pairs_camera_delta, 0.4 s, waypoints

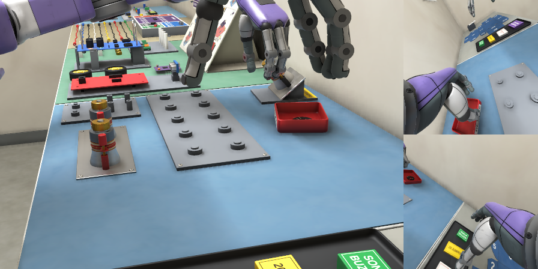R 50 -58 419, 4 94 35, 97 -11 20, 96, tips 15 -12 123, 21 106 124, 4 106 125, -13 107 122. L 106 -118 872, 5 94 35, -50 -28 82, 43, tips 15 -17 124, 23 -76 125, 6 -76 125, -10 -41 66. Base. Camera 302, -4 -94 -34

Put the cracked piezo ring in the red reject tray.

R: position x=+0 y=+0 z=+0 | L: position x=-20 y=+1 z=-5 rotation rx=-0.3 ry=+0.0 rz=+0.4 grip=-1 thumb thumb_x=+0 thumb_y=+0 thumb_z=+0 index index_x=+0 index_y=+0 index_z=+0 middle middle_x=+0 middle_y=+0 middle_z=-1 ring ring_x=+0 ring_y=+0 ring_z=-1
